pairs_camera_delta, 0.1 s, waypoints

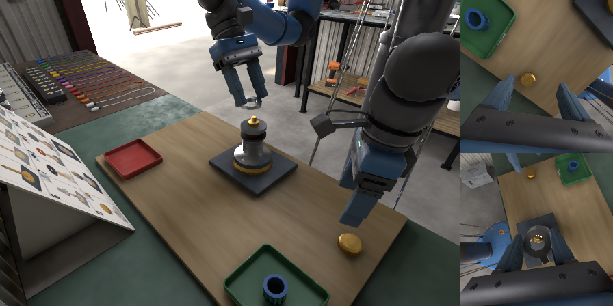R 45 -122 562, 35 93 12, -81 36 -45, 47. L 200 77 438, -9 78 62, 30 -57 76, 76. Base. Camera 441, -3 -80 -60

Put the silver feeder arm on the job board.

R: position x=-56 y=-19 z=+96 rotation rx=+4.2 ry=-3.4 rz=+2.6 grip=-8 | L: position x=-51 y=-93 z=+38 rotation rx=+5.8 ry=-4.2 rz=+13.8 | base forward=+0 left=+0 turn_left=+0.0
